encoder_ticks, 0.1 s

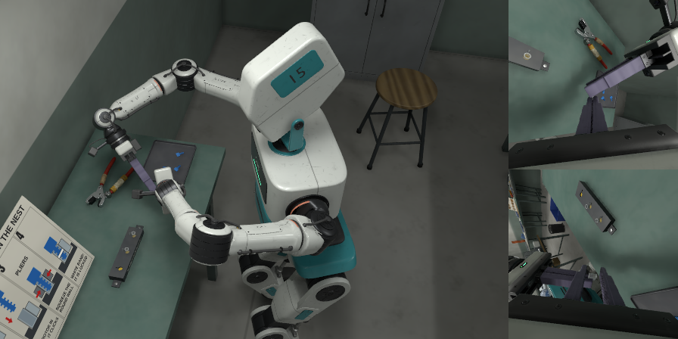R joints 94 40 -99 71 -36 91 13, 451 -134 116, -45 61 -65, 7 -70 -71, 32. L joints 119 16 -121 107 -52 19 71, 416 -129 121, 7 -70 -71, 7 -70 71, 1. Torso joints 323. Base. Camera 372 962 1403, -14 -65 -75, -98 20 2
3115,2506,923,2860,1634,3082,2199,32,3400,2235,670,3265,1457,2259,2853,1,323,0,0,2048

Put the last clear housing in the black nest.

3115,2506,923,2860,1634,3082,2199,28,3400,2235,670,3265,1457,2259,2853,0,323,0,0,2048
